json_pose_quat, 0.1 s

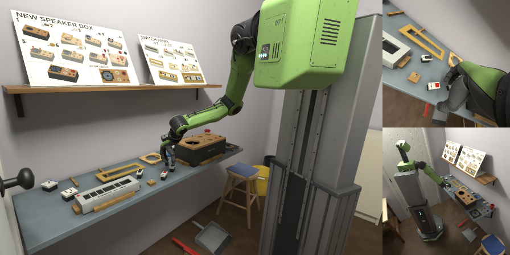R 277 -434 868, -13 4 -99, 28 -96 -7, 57, tips 15 11 124, 24 83 125, 6 83 125, -10 40 67. Base. Camera 518 426 1271, -37 -90 -25, -93 37 3
{"arm": {"position": [0.277, -0.434, 0.868], "rotation": [0.027, -0.988, -0.142, 0.062], "gripper": 0.057, "thumb": [0.015, 0.011, 0.124], "index": [0.024, 0.083, 0.125], "middle": [0.006, 0.083, 0.125], "ring": [-0.010, 0.040, 0.067]}, "base": [0.000, 0.000, 0.000]}

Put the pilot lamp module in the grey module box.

{"arm": {"position": [0.281, -0.443, 0.865], "rotation": [0.026, -0.996, -0.072, 0.053]}}
